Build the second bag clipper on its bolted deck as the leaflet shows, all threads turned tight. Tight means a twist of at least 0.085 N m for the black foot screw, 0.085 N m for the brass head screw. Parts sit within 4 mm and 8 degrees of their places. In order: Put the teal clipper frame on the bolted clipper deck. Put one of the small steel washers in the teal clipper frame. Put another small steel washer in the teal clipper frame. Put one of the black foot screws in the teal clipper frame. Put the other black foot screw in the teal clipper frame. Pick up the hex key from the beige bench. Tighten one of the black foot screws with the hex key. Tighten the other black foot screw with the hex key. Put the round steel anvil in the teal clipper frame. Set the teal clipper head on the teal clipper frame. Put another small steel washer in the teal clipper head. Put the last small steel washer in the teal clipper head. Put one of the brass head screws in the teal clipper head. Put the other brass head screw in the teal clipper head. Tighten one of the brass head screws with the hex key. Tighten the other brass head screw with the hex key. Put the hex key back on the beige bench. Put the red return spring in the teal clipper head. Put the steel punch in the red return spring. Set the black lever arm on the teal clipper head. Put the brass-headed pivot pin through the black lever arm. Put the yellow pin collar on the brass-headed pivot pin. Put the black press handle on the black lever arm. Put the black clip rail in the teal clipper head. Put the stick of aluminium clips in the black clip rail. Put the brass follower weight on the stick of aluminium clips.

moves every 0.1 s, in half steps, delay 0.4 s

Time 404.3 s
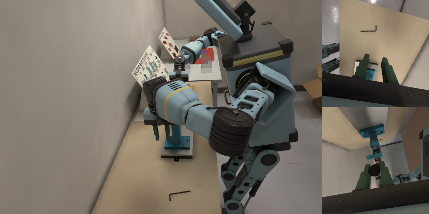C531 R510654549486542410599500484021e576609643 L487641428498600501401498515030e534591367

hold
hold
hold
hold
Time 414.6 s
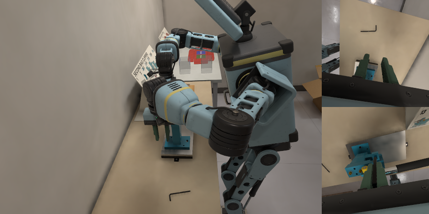C531 R496647514500600500516500599008e518590587 L487641428499600501401498515030e534591367

R502518501
R500518500
R500512500
R500506500
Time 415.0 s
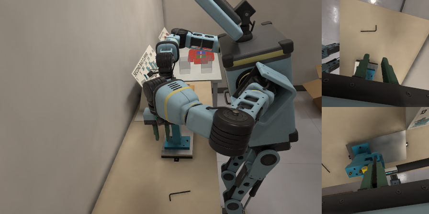C531 R496647513499600500516500599008e518590587 L487641428498600501401498515030e534591367

R500502500
hold
hold
R500506500
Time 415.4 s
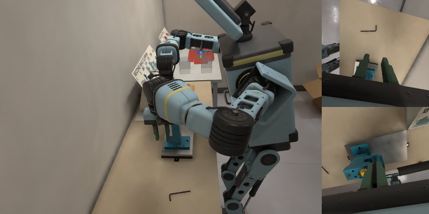C531 R496651514500600500516500599008e518592587 L487641428499600501401498515030e534591367

R500512500
R500514500
R500512500
hold
hold
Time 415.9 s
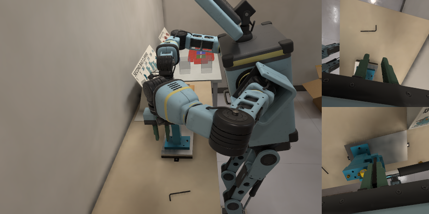C531 R496651514499600500516500599008e518592587 L487641428498600501401498515030e535591367

hold
R500504500500500500510
hold
hold
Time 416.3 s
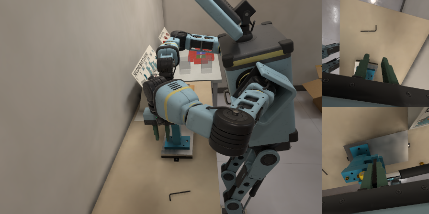C531 R496653514499600500516500599008e518594587 L487641428498600501401498515030e535591367

hold
R500498500
hold
hold
hold
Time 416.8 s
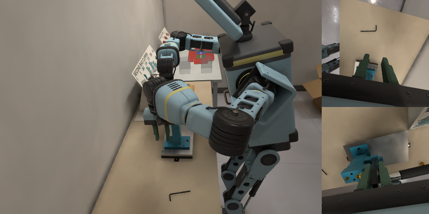C531 R496654514499600500516500599018e518594587 L487641428499600501401498515030e534591367

hold
hold
R500484500
R500466500
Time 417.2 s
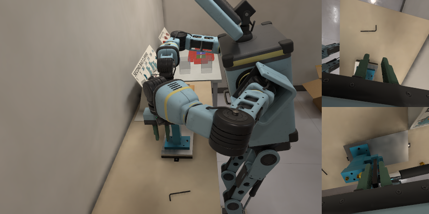C531 R496654514499600500516500599018e518594587 L487641428498600501401498515030e534591367

R500450500
R500444500
R500442500500502500500e506462495
R500440503500508500500
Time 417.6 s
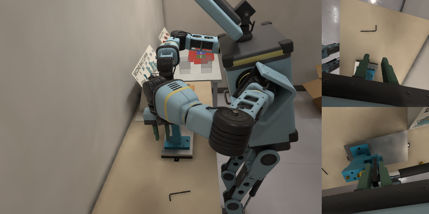C531 R496651514499600500516500599018e518593587 L487641428499600501401498515030e534591367

R504442518500530500500
R509450542500554500510
R516484572500562500500
R520522593500562500500
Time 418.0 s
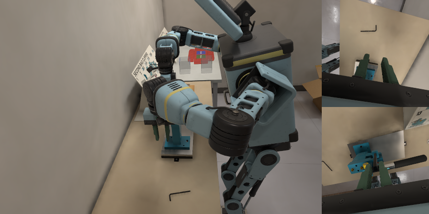C531 R497639514499600500517500598018e519587587 L487641428499600501401498515030e534591367

R521540604501560498500e547514591
R521540604501560498500e553514588
R521540601500560500500e559518585
R523542603500560500500e564524581
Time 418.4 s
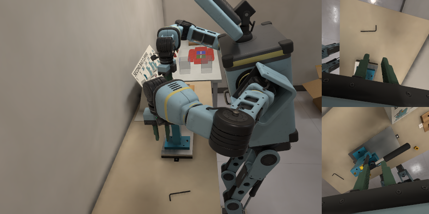C531 R499633525499600500553501585028e524581595 L487641428498600501401498515030e534591367

R521538604500560500500e570524576
R521540604500560500500e574526571
R521542604500560500500e576528562
R521540601500558500500
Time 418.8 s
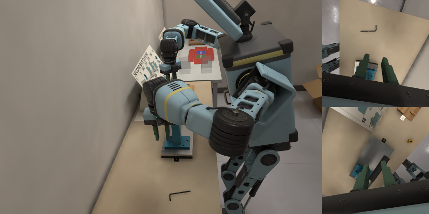C531 R503642547499600500585501553028e535585614 L487641428499600501401498515030e534591367

R521538601500558500500
R523542603501560498500
R521540604501560498500
R521540604502560501500
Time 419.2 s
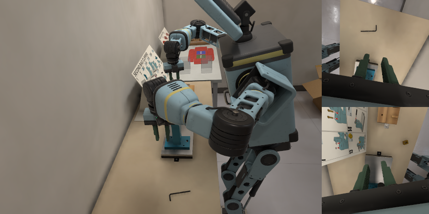C531 R508651569499600499599501511028e551591630 L487641428499600501401498515030e534591367

R520540603502560501500
R521540601500558500500
R523540603500558500500
R523540603500558500500
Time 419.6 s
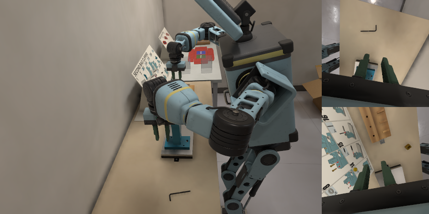C531 R512659592499600499594500466028e569598640 L487641428498600501401498515030e535591367

R520540603501560498500
R521540601501560498500
R521540604502560501500
R521540604502560501500
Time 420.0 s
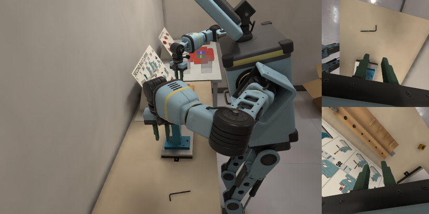C531 R516667611499600499574500433028e585604644 L487641428498600501401498515030e535591367

R521540604502560501500
R519540600502558501500
R519542590500552500500
R516542575500544500500
